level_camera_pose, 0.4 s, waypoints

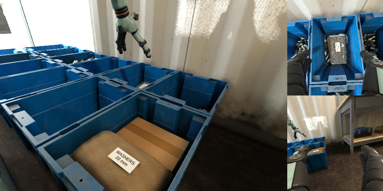R -162 51 -292, 72 11 68, 66 19 -73, 152, tips 0 -92 177, 15 90 178, -15 90 178. L -44 137 751, 25 91 34, 80 0 -60, 152, tips 0 89 176, 15 -87 178, -15 -87 178. Camera 567, 2 47 88, 100 -4 0
R459513177572511568566519427152t500500500i500500500m500500500 L489534438525591534580500440152t500500500i500500500m500500500

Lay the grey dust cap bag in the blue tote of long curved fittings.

done
